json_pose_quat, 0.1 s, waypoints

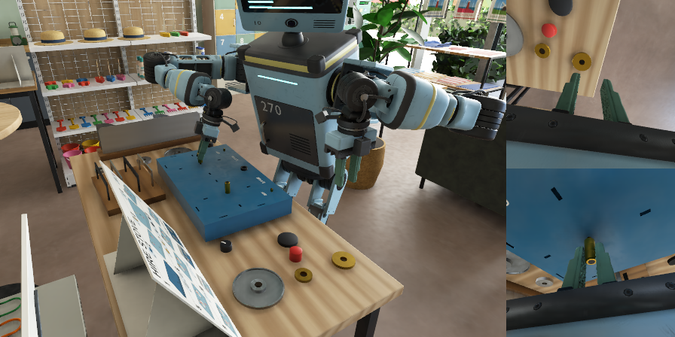R 355 -151 96, 29 -17 -94, 52 86 0, 15. L 341 401 214, -1 1 -100, -96 28 1, 30. Base. Camera 1009 751 614, -63 -62 -46, -70 71 0
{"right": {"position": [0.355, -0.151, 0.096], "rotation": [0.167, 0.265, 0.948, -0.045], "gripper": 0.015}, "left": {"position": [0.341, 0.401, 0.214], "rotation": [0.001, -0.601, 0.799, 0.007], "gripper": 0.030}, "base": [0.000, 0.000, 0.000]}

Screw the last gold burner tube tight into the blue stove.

{"right": {"position": [0.355, -0.151, 0.094], "gripper": 0.001}, "left": {"rotation": [0.000, -0.598, 0.802, 0.004]}}
